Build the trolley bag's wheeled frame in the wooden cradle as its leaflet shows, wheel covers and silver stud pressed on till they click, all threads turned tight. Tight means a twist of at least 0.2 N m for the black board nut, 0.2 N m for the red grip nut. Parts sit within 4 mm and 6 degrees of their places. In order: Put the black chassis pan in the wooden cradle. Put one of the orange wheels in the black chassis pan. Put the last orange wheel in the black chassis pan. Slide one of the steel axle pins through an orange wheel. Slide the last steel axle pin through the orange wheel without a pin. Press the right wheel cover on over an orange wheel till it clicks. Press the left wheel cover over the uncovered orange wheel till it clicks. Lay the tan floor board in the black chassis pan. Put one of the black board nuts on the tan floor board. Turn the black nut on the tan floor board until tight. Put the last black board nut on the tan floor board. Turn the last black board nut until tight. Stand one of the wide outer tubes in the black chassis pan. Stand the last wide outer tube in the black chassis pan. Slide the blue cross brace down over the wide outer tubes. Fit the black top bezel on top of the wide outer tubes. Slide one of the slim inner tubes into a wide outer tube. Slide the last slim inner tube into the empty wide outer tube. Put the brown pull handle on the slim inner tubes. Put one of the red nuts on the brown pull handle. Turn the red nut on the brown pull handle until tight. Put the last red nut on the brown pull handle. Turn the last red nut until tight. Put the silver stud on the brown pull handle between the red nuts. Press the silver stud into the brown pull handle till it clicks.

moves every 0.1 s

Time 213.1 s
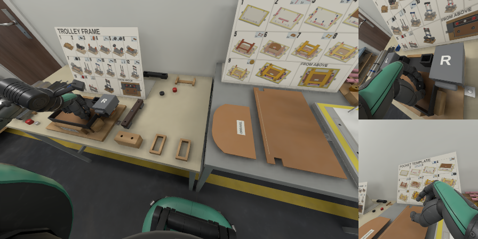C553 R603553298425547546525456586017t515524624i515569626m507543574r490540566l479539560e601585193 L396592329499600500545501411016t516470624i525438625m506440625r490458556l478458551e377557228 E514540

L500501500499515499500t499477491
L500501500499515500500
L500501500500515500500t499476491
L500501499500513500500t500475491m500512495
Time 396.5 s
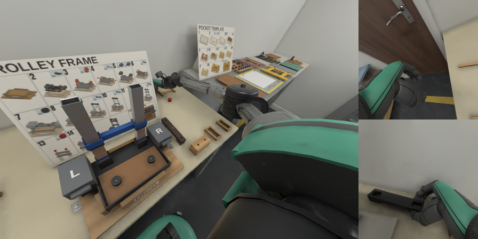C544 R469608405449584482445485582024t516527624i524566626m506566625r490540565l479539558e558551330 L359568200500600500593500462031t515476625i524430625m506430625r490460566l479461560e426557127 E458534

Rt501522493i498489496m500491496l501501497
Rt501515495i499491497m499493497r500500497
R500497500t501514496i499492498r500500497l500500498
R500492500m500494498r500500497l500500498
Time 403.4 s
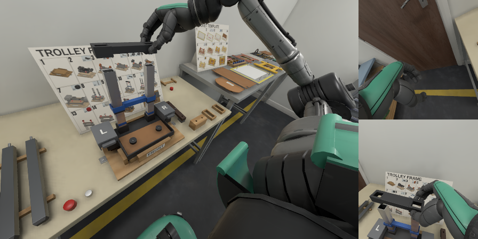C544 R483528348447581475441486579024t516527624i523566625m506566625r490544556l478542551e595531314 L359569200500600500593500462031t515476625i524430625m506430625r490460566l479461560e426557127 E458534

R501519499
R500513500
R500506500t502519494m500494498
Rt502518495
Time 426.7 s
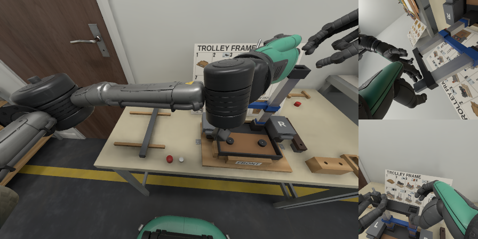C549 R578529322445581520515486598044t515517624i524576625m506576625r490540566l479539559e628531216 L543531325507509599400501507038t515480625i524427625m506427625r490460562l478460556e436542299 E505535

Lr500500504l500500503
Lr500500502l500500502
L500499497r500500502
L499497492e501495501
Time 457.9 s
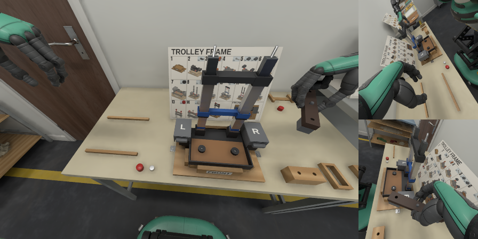C549 R584552309485596475419502559021t515528624i524563625m507564625r490542556l478541551e627530230 L423534311501600501400501491038t515480625i524427625m507426626r490460566l479461560e374529246 E505535

R489447495501519499500
R483451498500519499500
R476455500501520500500
R469459503501520500500
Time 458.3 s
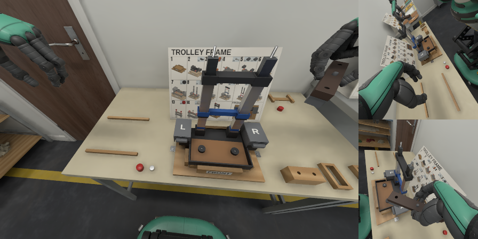C549 R577532308480596481438502578021t515528624i524563625m507564625r490542556l478541551e627526229 L423535311501600501400501491038t515480625i524427625m507426626r490460566l479461560e374530246 E505535

R464463504502520500500t503518495
R459466507502519500500e492479518
R456468507502520500500e490475519
R455468508502520500500
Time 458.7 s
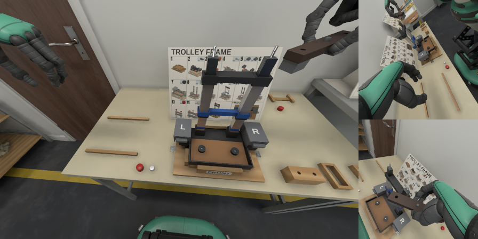C549 R561518310477597489462501592021t515528624i524563625m507564625r490542556l478541551e624518236 L423534311501600501400501491038t515480625i524427625m507426626r490460566l479461560e374530246 E505535

R455469508502520500500
R456470508502519500500
R460477508501520501500
R465486508501520503500e481475516
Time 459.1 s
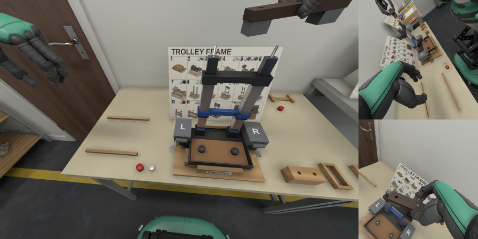C549 R544506314475597498488499599021t515528624i524563625m507564625r490542556l478541551e616506246 L423534311501600501400501491038t515480625i524427625m507426626r490460566l479461560e374529246 E505535

R472498508500518505500t503516495i499491497m499494498e485482510
R479506507500516505500t503515496 Le500499500
R487514505500512504500
R493517503500507503500t502515496i498492498
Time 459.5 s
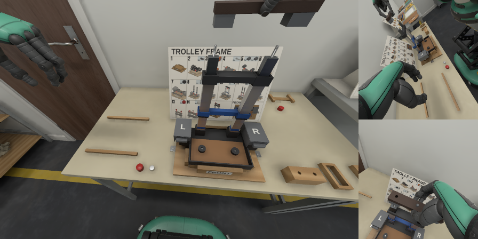C549 R534508317470595504511499599021t516528624i524564625m506564625r490542556l478541551e612501249 L423534311501600501400501491038t515480625i524427625m507426626r490460566l479461560e374529246 E505535

R498518501
R500509500
hold
Rt501514496m500495498
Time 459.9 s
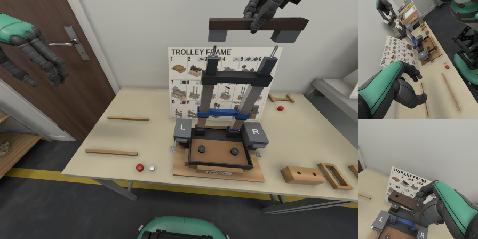C549 R533512318469595504513500599021t516528624i523564626m506564625r490542556l478541551e613503250 L423535311501600501400501491038t515480625i524427625m507426626r490460566l479461560e374530246 E505535

hold
hold
R500501500500498500500
R500502500500496501500
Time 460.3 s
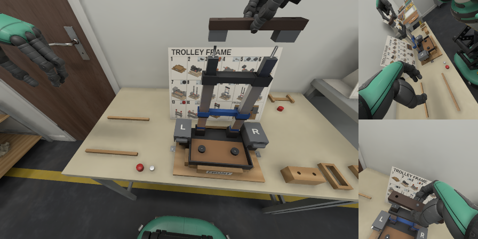C549 R533512318469595504512500599021t516528624i523564626m506564625r490542556l478541551e613503250 L423535311501600501400501491038t515480625i524427625m507426626r490460566l479461560e374530246 E505535

R500506500500496501500
R500510500
R500512500
R500512500
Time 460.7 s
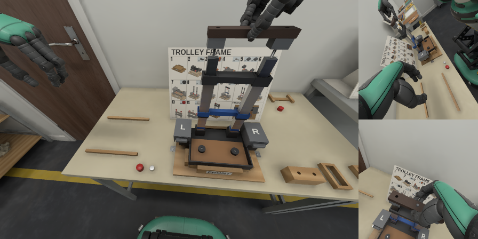C549 R533516318468595503509500600021t516528624i523564626m506564625r490542556l478541551e614505249 L423535311501600501400501491038t515480625i524427625m507426626r490460566l479461560e374530246 E505535

R500511499
R500509499
R500505499
R500501498
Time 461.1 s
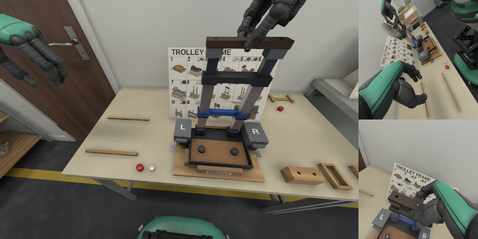C549 R533520318468595503509500600021t516528624i523564626m506564625r490542556l478541551e615507249 L423535311501600501400501491038t515480625i524427625m507426626r490460566l479461560e374530246 E505535

R501499499
R502499500
R502500501
R501500502
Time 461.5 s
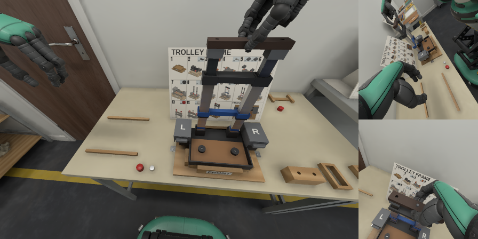C549 R534520318468595503509500600021t516528624i523564626m506564625r490542556l478541551e615507249 L423535311501600501400501491038t515480625i524427625m507426626r490460566l479461560e374530246 E505535

R500499502
R498499502
R497500500
R497500499
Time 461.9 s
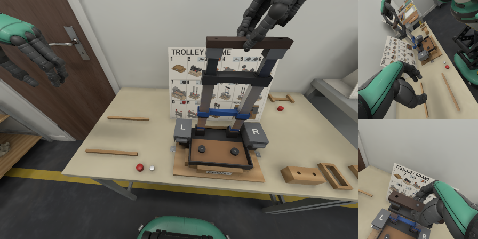C549 R533520318468595503509500600021t516528624i523564626m506564625r490542556l478541551e615507249 L423535311501600501400501491038t515480625i524427625m507426626r490460566l479461560e374530246 E505535

R498500498t500514496
R499499497
R501500498
R502500500
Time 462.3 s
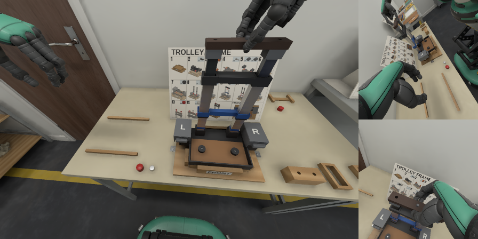C549 R533520318468595503509500600021t514528624i523564626m506565625r490542556l478541551e615507249 L423535311501600501400501491038t515480625i524427625m507426626r490460566l479461560e374530246 E505535

R502501501
R501502500
hold
hold
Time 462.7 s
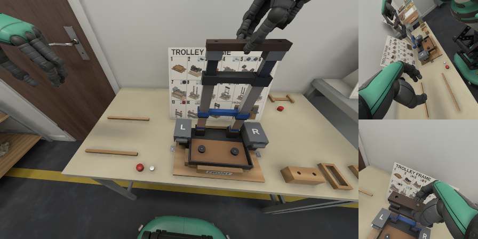C549 R533521318468595503509500600021t514528624i523564626m506565625r490542556l478541551e615507249 L423535311501600501400501491038t515480625i524427625m507426626r490460566l479461560e374530246 E505535

hold
R500503500
R500507500500502499500
R499510500500503499500
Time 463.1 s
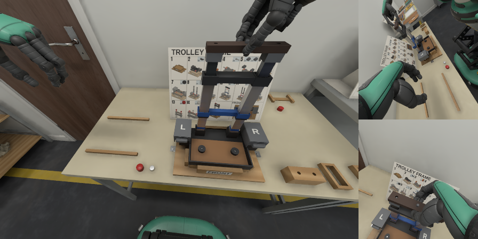C549 R533522318468595503510500600021t514528624i523564626m506565625r490542556l478541551e615508249 L423535311501600501400501491038t515480625i524427625m507426626r490460566l479461560e374530246 E505535

R499509499
R499506499500501500500
hold
hold
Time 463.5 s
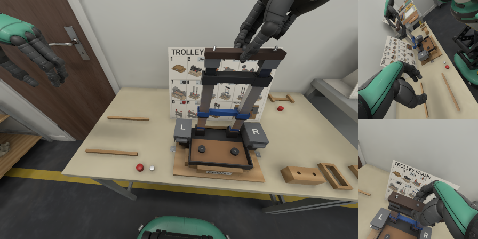C549 R533525318468595504512500599022t515528624i524564626m506565625r490542556l478541551e616508249 L423535311501600501400501491038t515480625i524427625m507426626r490460566l479461560e374530246 E505535

R500500500t502511497i500493498m500496498
Rt500504499i500498499m500498499
Rt500499500i500501500m500501500
Rt500499500i499502500m500501500
Rt500498500i499502500m500502500
Rt500498500i500502500m500502500
Rt500495500i500507500m500505500r500499501l500499501
Rt500493500i500509500m500508500r500497503l500499504
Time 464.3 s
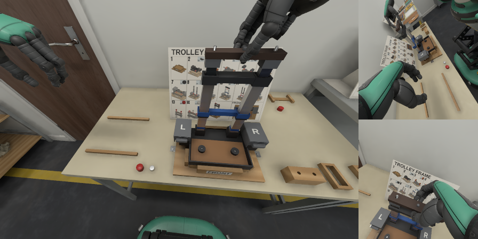C549 R533525318469595504512500599030t514524624i523569626m507569625r490542556l478541551e616508249 L423535311501600501400501491038t515480625i524427625m507426626r490460566l479461560e374530246 E505535

Ri500507500r500499506l500499503
Rt501497500r500499505l501499506
Rl501499504
Rr500500502l501499504
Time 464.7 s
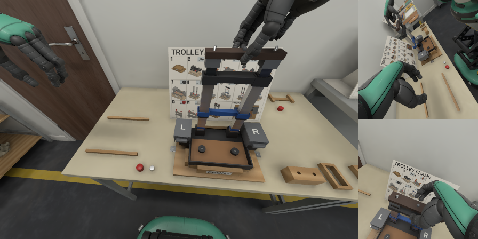C549 R533525318469595504512500599042t515519624i523575626m507575625r490540562l479539557e616508249 L423535311501600501400501491038t515480625i524427625m507426626r490460566l479461560e374530246 E505535

R500498500r500500502l500500502
R501494500r500500502
R502489499r500500502
R502486499
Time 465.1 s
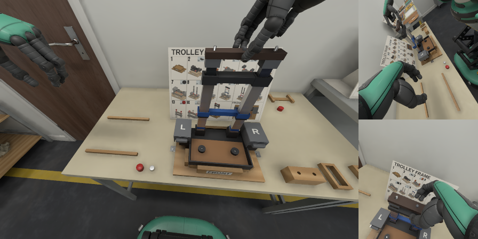C549 R533523318469595504512500599042t515518624i523575626m507575625r490540565l478539559e615508249 L423535311501600501400501491038t515480625i524427625m507426626r490460566l479461560e374530246 E505535

R502484499r500500501
R503482500
R504482500e497492498
R502488499
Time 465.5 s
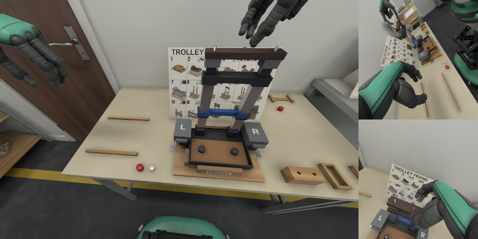C549 R535516318468595504512500599042t515518624i523575626m507575625r490540566l479539559e614505249 L423535311501600501400501491038t515480625i524427625m507426626r490460566l479461560e374530246 E505535

hold
hold
hold
R515495505t500502500i501498499m500498500
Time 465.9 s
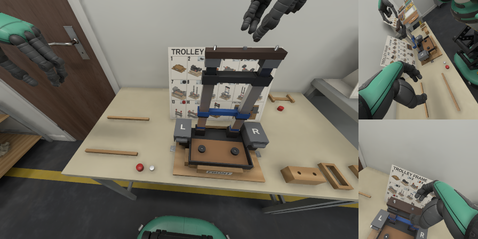C549 R535515317469595504512500599042t515519624i523575626m507575625r490540566l479539559e614505249 L423534311501600501400501491038t515480625i524427625m507426626r490460566l479461560e374529246 E505535

R530492511500498501500t500504500i500497500
R545494516500498501500t500501500i500499500
R552503518500497500500t500505500i500497500m500498500
R552515518500498497500t500499500i501500500m500500501
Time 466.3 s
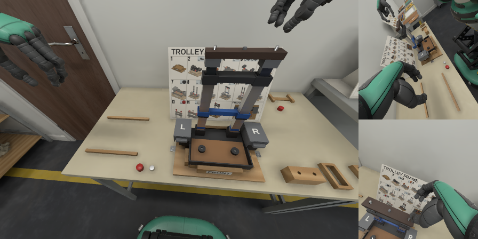C549 R553514324468595503508500600035t515522624i524572625m506573625r490540566l479539559e618510245 L423534311501600501400501491038t515480625i524427625m507426626r490460566l479461560e374529246 E505535

R548527517500499496500
R544535515500500494500i500501500m500501500e511517484
R543538514500501494500
R542539514500501494500
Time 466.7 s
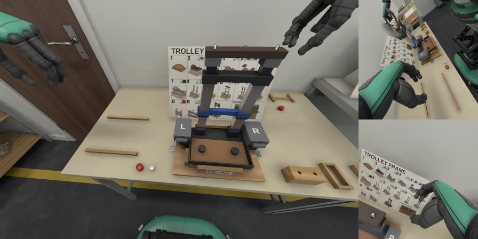C549 R571528330475597503508500600038t515520624i524573625m507573625r490540566l479539559e623517239 L423534311501600501400501491038t515480625i524427625m507426626r490460566l479461560e374529246 E505535

R541540515500500494500
R541540515500500494500
R541539514500501494500
R542539514500501494500
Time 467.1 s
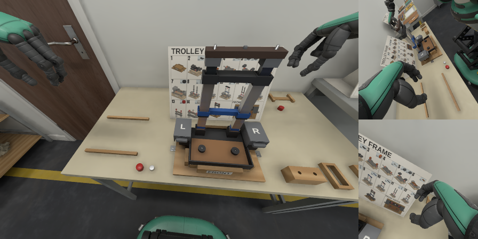C549 R588544336483599502509499600038t515520624i524573625m507574625r490540566l479539559e625523235 L423534311501600501400501491038t515480625i524427625m507426626r490460566l479461560e374529246 E505535

R541539514500500493500
R542540514500500493500
R541540515500501494500
R541540516500501494500e500505503
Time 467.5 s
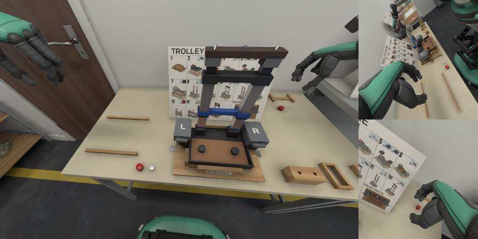C549 R606561342492600501509499600038t515520624i524573625m507574625r490540566l479539559e626527234 L423534311501600501400501491038t515480625i524427625m507426626r490460566l479461560e374529246 E505535

R539541517500501494500e499502505
R536541521500500495500
R532542524500500496500
R528543529500500496500
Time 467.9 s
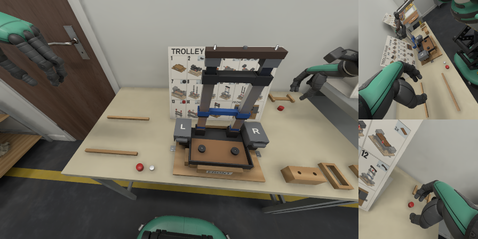C549 R620578350498600500509500600038t515520624i524573625m507574625r490540566l479539559e625529240 L423534311501600501400501491038t515480625i524427625m507426626r490460566l479461560e374529246 E505535

R524541530499500497500
R517534527
R511525521500500499500
R505513513
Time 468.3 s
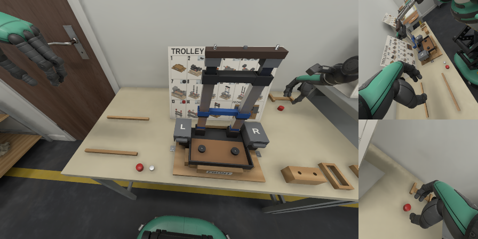C549 R627591360500600498508502600038t515520624i524573625m507574625r490540566l479539559e620532251 L423534311501600501400501491038t515480625i524427625m507426626r490460566l479461560e374529246 E505535

hold
hold
hold
hold
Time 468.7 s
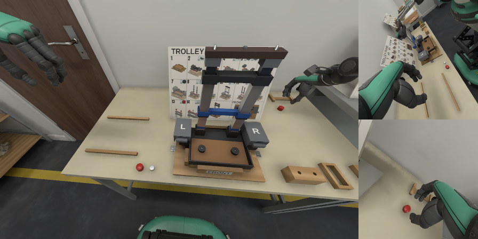C549 R627591360501600499509501600038t515520624i524573625m507574625r490540566l479539559e619533253 L423534311501600501400501491038t515480625i524427625m507426626r490460566l479461560e374529246 E505535

R500510500
R501519500
R501525500
R500523501
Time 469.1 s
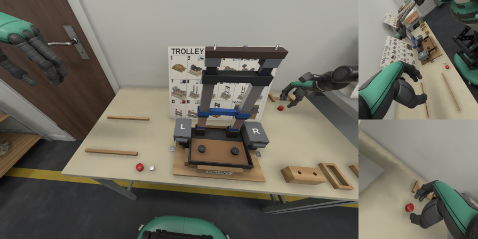C549 R627599360501600499509501600038t515520624i524573625m507574625r490540566l479539559e619535253 L423534311501600501400501491038t515480625i524427625m507426626r490460566l479461560e374529246 E505535

R500520500
R500515500
R500512500
R500511500
